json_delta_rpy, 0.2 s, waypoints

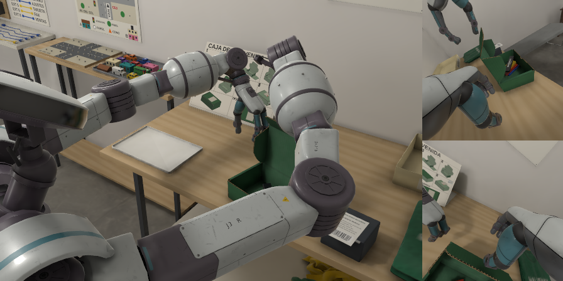R 939 44 283, 0 -1 -100, 100 2 0, 59, tips 21 18 153, 29 98 155, 5 97 155. L 920 252 134, -14 -1 -99, -13 99 1, 56, tips 22 -19 153, 30 -96 155, 6 -96 155. Base. Camera 8 -675 898, 53 66 -52, 77 -63 -1

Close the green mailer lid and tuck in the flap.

{"right": {"position": {"x": -5.2, "y": 0.0, "z": -2.5}, "rotation": {"roll": 0.1, "pitch": -0.2, "yaw": 0.1}, "thumb": {"thumb_x": 0.1, "thumb_y": -0.2, "thumb_z": 0.0}, "index": {"index_x": -0.1, "index_y": -0.4, "index_z": 0.0}}, "left": {"position": {"x": 0.0, "y": 0.8, "z": -0.3}, "thumb": {"thumb_x": -0.1, "thumb_y": -0.3, "thumb_z": 0.0}, "index": {"index_x": 0.0, "index_y": -0.4, "index_z": -0.8}, "middle": {"middle_x": 0.0, "middle_y": -0.6, "middle_z": 0.0}}, "base": {"forward": 0.1, "left": -0.1, "turn_left": 0.0}}
